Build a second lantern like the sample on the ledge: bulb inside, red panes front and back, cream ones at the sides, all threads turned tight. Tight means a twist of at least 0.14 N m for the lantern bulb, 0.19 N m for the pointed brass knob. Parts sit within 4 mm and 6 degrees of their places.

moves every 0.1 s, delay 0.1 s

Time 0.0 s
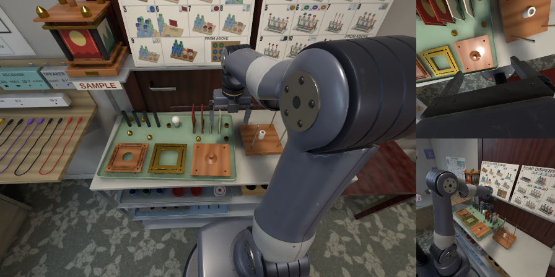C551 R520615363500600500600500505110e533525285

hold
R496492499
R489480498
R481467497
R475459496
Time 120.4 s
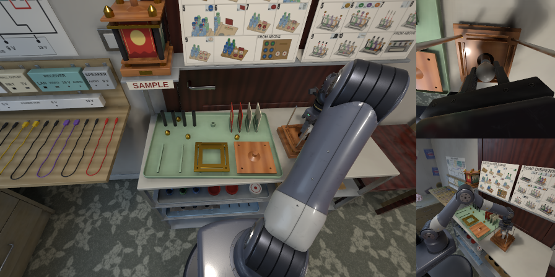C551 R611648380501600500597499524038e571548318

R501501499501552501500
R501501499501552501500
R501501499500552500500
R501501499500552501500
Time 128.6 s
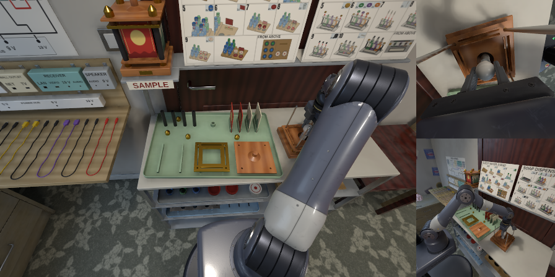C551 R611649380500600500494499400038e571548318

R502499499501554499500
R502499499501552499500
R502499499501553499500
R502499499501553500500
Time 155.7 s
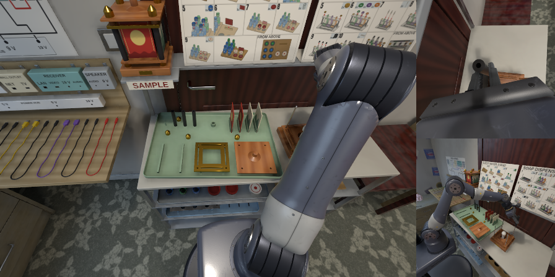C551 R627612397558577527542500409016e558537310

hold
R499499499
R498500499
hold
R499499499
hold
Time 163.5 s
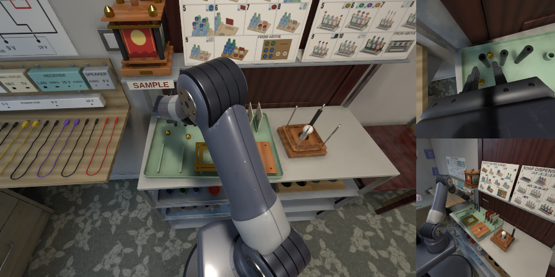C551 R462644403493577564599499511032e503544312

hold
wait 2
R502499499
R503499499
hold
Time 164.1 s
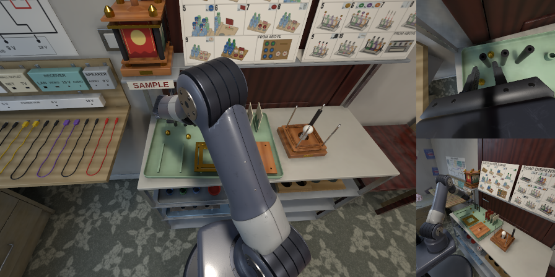C551 R462645403493577564599500511032e503544312

hold
hold
R501506506
R500513512
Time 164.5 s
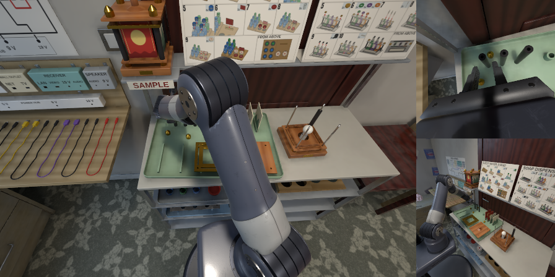C551 R462646404493577564599500511032e502545314

R500517515
R500516514
R500513511
R500509508
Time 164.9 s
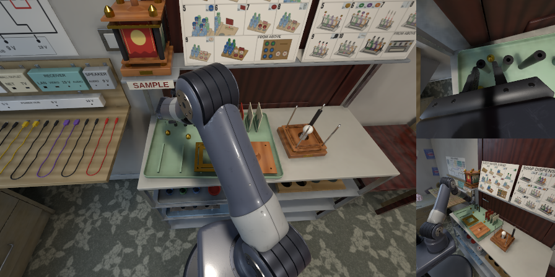C551 R462653410493577563599500511032e500551319

R500504504
hold
hold
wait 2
R501499499501500500468
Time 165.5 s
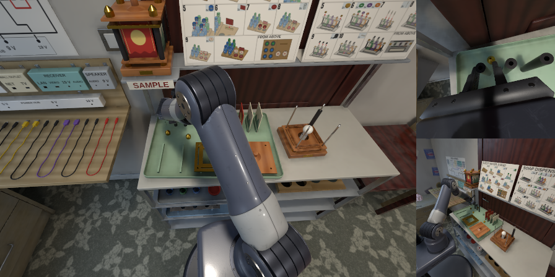C551 R462654411493577564599500511032e500552320

hold
hold
hold
hold
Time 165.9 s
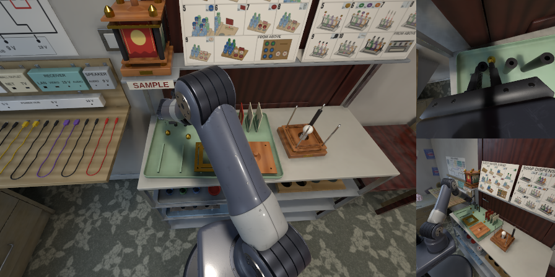C551 R461654411493576564599500511017e500552320

hold
hold
hold
R502491500
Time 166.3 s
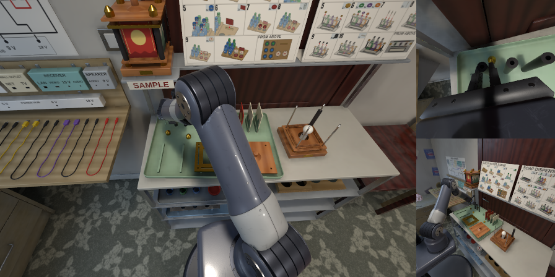C551 R461654411493576564599500511017e500552320

R502483500
R502480499500500500500
R502480498
R503479491
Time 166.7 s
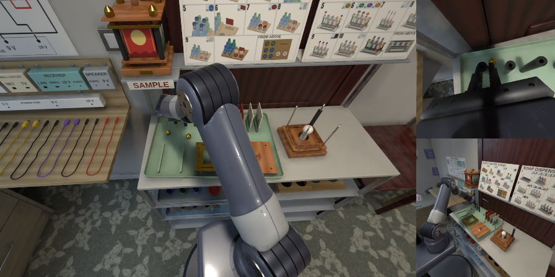C551 R462648411493576564599500512017e502549318

R505477483
R512474475500499500500
R521472471
R528472469500499500500
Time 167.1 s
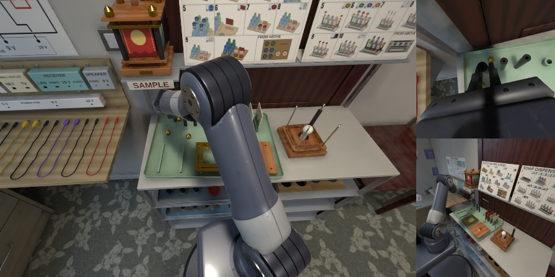C551 R465638403492576564599500513017e508539308

R532473469500498500500
R536474471500498500500
R539476474499498500500
R543479481499497500500
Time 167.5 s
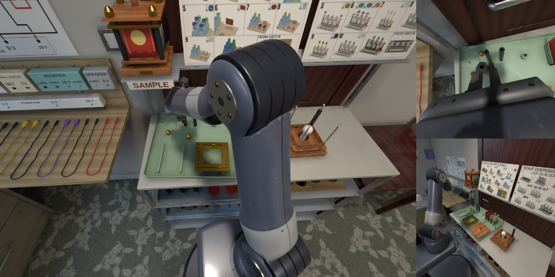C551 R479627391490576564599500515017e520529294

R546481487500497500500
R540487494500498500500
R531492498500498499500
R526494501
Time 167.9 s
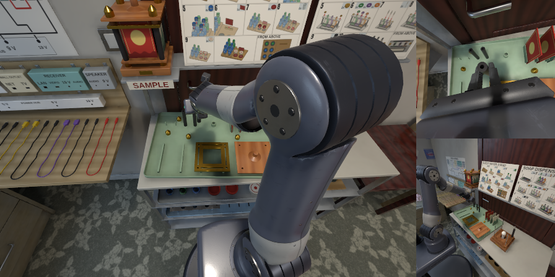C551 R496620386487576563598500519017e529525285

R525494502500499500500
R526495502500498500500
R526495502
R526495502500499500500
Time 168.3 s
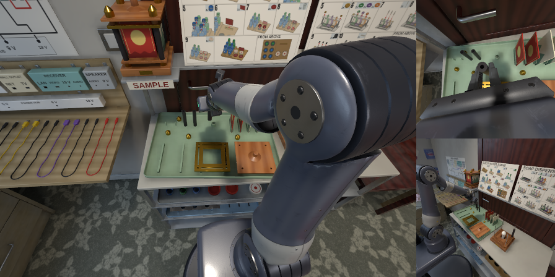C551 R507618386486576563598500522017e533524282

R528495503500498500500
R537494504500497500500
R546492505500497499500
R551491505500497499500
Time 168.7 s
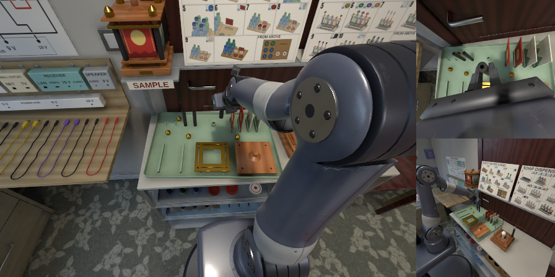C551 R521615388484576562597500525017e536523281

R551492505501497500500
R551492505501497500500
R552491505500496499500
R551491506500496499500
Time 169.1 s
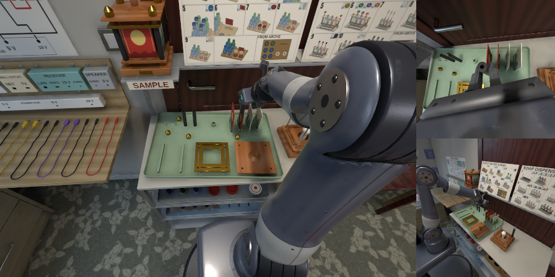C551 R543612390481576562595500530017e541524282

R551491506500497500500
R551492505500497500500
R551492505500497499500
R551491506500497499500
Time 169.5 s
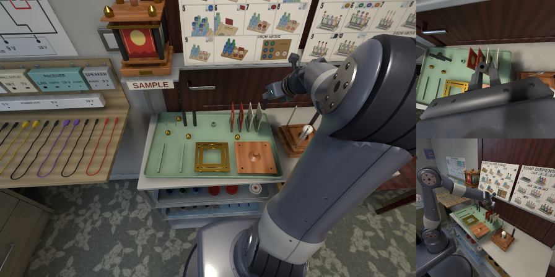C551 R565608392477576561594500535017e548526288

R551491506500497500500
R551491505500497500500
R548493504501497500500
R536500503501497500500
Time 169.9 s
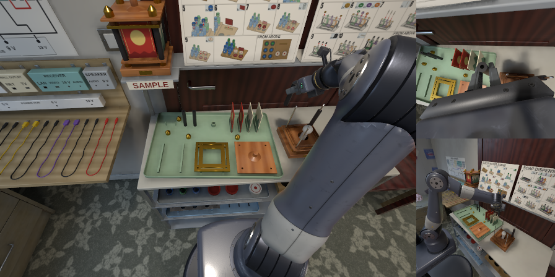C551 R587604394474576560592500540017e558530295

R522506502
R509505501
hold
hold
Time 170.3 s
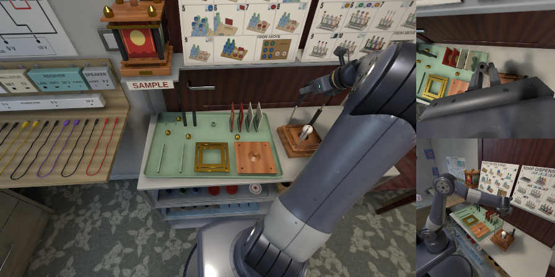C551 R595606395473576560591500542017e562532297

hold
R500500500
hold
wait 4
R499503499499500500500
